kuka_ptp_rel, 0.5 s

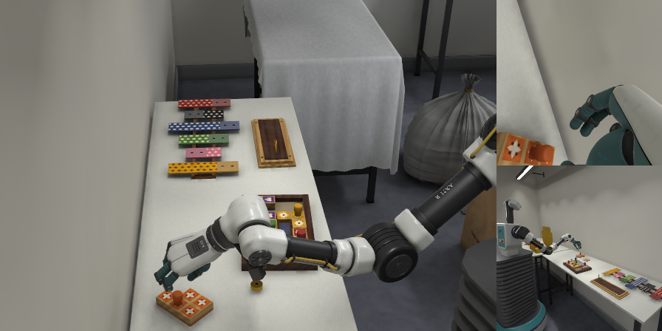R joints 49 4 72 -15 -68 -18, 696 -340 105, 13 -48 -87, 99 13 8, 36, tips 15 21 124, 24 72 125, 6 72 126, -10 41 66, -22 39 59. Torso joints 270. Base. Camera 957 719 1034, -31 -80 -52, -93 37 -1

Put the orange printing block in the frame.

PTP_REL {A1 0.46, A2 -0.03, A3 -1.27, A4 -0.09, A5 0.60, A6 0.14}
GRIP(36.2)
SET_base({forward -1.2, left 0.3, turn_left -0.10})
